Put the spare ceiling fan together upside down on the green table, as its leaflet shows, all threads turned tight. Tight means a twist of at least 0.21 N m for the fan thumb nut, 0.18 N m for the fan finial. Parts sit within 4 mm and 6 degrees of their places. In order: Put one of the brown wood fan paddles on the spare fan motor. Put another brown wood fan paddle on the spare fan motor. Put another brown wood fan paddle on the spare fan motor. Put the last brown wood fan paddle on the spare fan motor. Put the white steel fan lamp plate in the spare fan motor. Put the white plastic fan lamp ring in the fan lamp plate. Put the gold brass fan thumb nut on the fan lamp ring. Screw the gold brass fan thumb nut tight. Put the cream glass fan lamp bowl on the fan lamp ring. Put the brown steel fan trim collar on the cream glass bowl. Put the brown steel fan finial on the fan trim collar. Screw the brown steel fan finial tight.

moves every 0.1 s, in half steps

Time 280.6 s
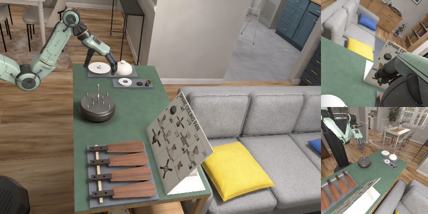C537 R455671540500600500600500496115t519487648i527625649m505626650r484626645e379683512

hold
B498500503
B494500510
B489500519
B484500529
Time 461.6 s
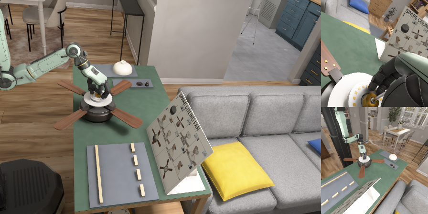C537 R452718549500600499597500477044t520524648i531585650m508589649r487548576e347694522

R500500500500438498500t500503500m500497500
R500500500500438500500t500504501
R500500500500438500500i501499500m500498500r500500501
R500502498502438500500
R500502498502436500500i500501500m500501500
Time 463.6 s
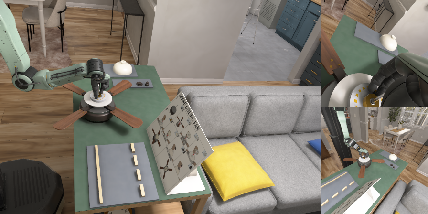C537 R452718549500600500512500599035t519528648i531583650m508583649r486548580e373691521

R500500500500504500500t500503500i500496500m500496500
R500500500500506500500i500496500m500496500
R500500500500508500500t500503500i500496500m500496500
R500500500500516500500i500496500m500501500
R500502500500544500500t500498500i500498500m500501500
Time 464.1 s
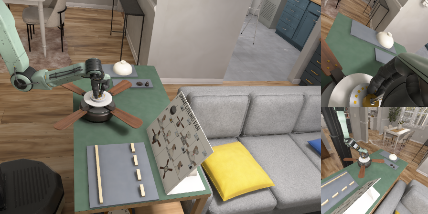C537 R452718549500600500520500598026t519532648i531577650m508578650r486548580e371691522

R500502500500572500500t501510498i499495499m500494498r500500498
R498500500500582500500t503522494i498491497m499488496r500500496
R500500500498582498500t504532489i497485495m499484494
R502500500498576498500i498485494r500500496
R502500500500568498500t504531489i498483494m500484494r500500497
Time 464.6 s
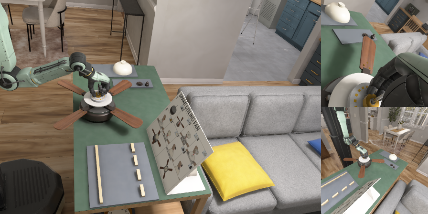C537 R452718549499600500580501560022t519534648i531575650m508576649r487548575e352694523

R500500500500566498500r500500497
R500500500498564500500i497484495r500501497
R500500500498562500500
R500500500500556498500r500501497
R500500500500544498500
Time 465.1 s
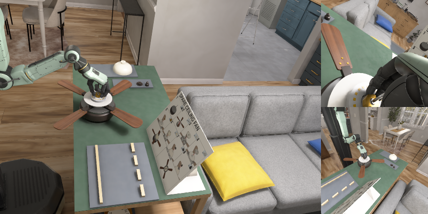C537 R452718549500600500600500505022t519534648i531574650m509576650r486549571e346694522

R502500500500534500500r500501497
R502500500500526500500
R500500500500516500500
R500500500500508500500t504532488r500502499
hold
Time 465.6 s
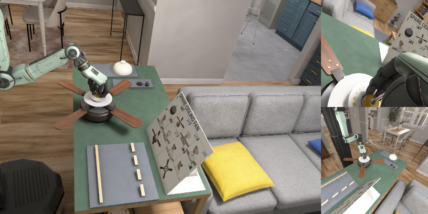C537 R452718549501600500599499484022t519534648i531574650m509576650r486551568e347694522

hold
R502500500500522502500
R500500500500544502500
R500500500500538500500
R500500500500524500500
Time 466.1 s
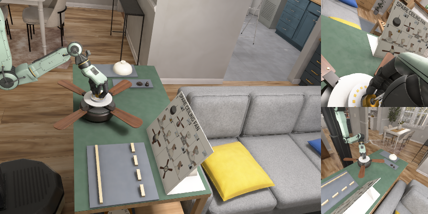C537 R452718549500600500593500462022t519534648i531574650m509576650r486552567e350694523

R500500500500512500500
hold
hold
R500500500500524502500
R500500500500544502500
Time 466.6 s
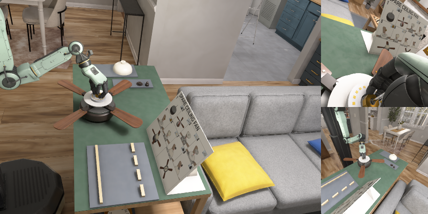C537 R452718549500600500590500456022t519534648i531574650m509576650r486552567e352694524

R500500500500538500500
R500500500500524500500
R498500498500512500500
Rt508531489i497485494m498483492
hold
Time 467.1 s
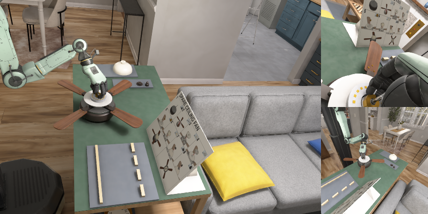C537 R452718549501600500576499435022t517535648i531574650m509576650r486552567e356693527

hold
R498500498500514502500
R498500498500528502500
R500500498500528500500
R498500498500522500500
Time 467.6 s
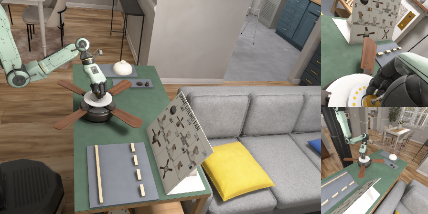C537 R453718550500600500566500425022t516534648i531574649m507576650r486552567e360693529

Rt510532489i497486495
hold
R498498498
hold
R498500498500504500500
R498500498500510500500t511532489
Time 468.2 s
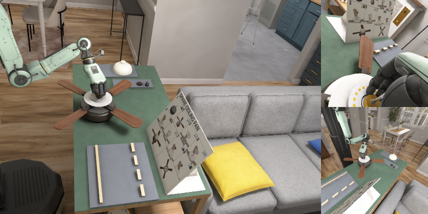C537 R452718550500600500562500422022t516535648i531574649m507577650r486552567e361693530

R498500498500516500500
R498500498500520500500
R498500498500520502500
Rt512532488
hold
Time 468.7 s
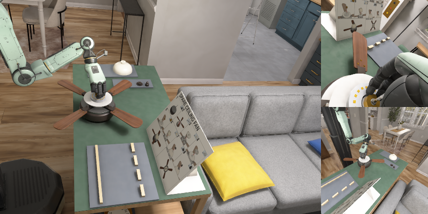C537 R453718550500600500551500414021t519535648i532573649m507577650r486552567e365692532

R496498497500502500500
hold
Rt505523492i497489496m500486494
R497500495500500500500t501508498i499496499m500495498
R497500495500498500500t499500500i500501500m500500501
R496500497500498500500t500499500m500501500
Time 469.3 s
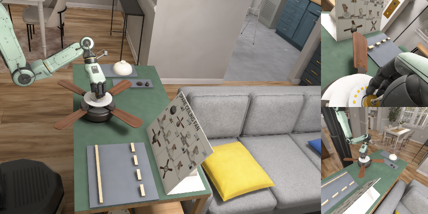C537 R453718549500600500552500414023t521534648i532574650m507577650r486552567e364692532

R496500497500496500500i500501500m500501500
R498500498500488500500
R498500500500476502500t499498500i500502500m500503500
R498500500500450502500t499494500i499508500m500507500r500498503
R498502498500428500500t498493500i499510500m501506500r500497507
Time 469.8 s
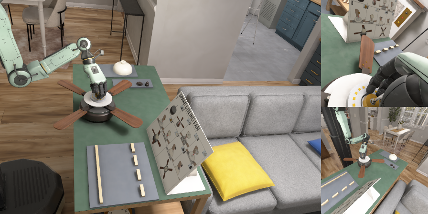C537 R452718549499600500564500423028t521531648i532577650m507580650r486552567e359693529

R498500498502422498500i499510500m501504500r500497508
R500500500502424498500i499507500m501502500r500498507
R502500500500428498500t499501500i499503500r500500505
R500500500500432498500i500498500r500500504
R500500502500436498500t500502500
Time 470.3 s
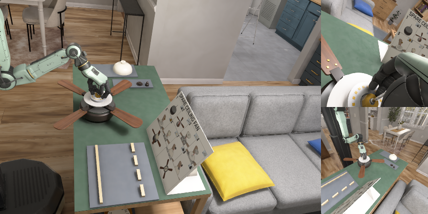C537 R452718549499600499598501483042t519526648i530589650m508585650r487548578e347694522

R500500500500446498500i500497500
R500500500502470498500
R500500500502490500500t500501500m500499500
Rt500499500m500501500
Rt500500501m500500499
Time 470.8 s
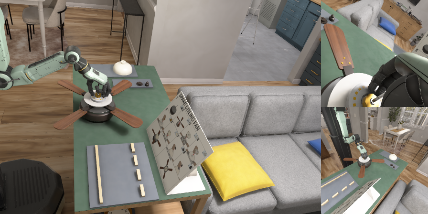C537 R452718549500600500599500515039t519527648i530585650m508585650r487548580e346694522

Rt500501500i500499500m500497500
R500500498500502500500t500504500i500496500m500495500
Rt500505500
R500500500500502500500i500496500m500495500
R500500502500504500500t500504500i500496500m500495500
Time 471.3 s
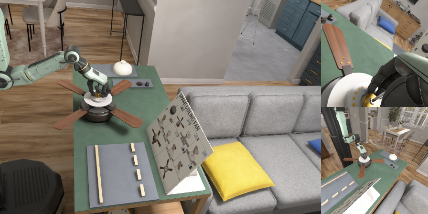C537 R452718549500600500599500513030t519531649i530581650m508579650r487548580e346694522

Rt500505500i500496500m500495500
R500502500500504500500t501500500i500496500m500495500
R500502500500510500500i500496500m500501500
R500502500500514500500t501510497i500497499m500496498r500500499
R500502500500516500500t502524493i499492497m499491495r500500497
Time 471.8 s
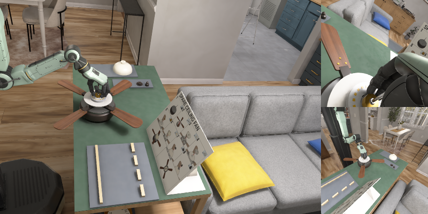C537 R452718549500600500600500506026t519532649i531577650m508577650r487548579e346694522

R500500500500520498500t504533489i498488496m499485494r500500496
R500500500500526498500i498487496
R502500500500530500500t505532488i498486495m500485494r500500497
R502500498498526500500r500500497
R502500498498518500500t508532488m499484493r500500497
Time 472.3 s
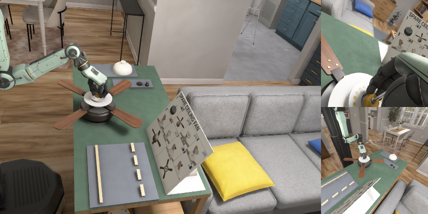C537 R452718549500600500598500482021t515536648i532575649m509576649r487548574e347694522

R502500498500510500500i497487496r500501497
Rt510532489r500501497
hold
Rt511532488r500501497
R501500496500508500500
